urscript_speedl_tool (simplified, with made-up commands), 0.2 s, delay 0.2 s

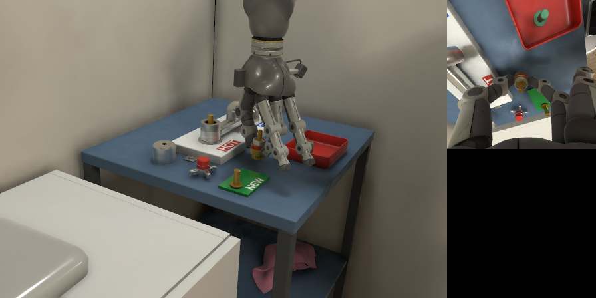R 85 324 823, 0 100 0, 52 0 -85, 26, tips 0 -27 176, 30 112 167, 0 23 178, -30 118 163. Base. Camera 369, 2 38 92, 100 -4 0

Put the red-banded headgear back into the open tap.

speedl(in_tool([-0.076, -0.157, -0.140, 0.00, 0.00, 0.00]), a=5)
rq_move(236)
set_thumb([0.000, 0.000, 0.000])
set_index([0.000, 0.000, 0.000])
set_middle([0.000, 0.000, 0.000])
set_ring([0.000, -0.009, 0.007])
set_base([0.000, 0.000, 0.00])
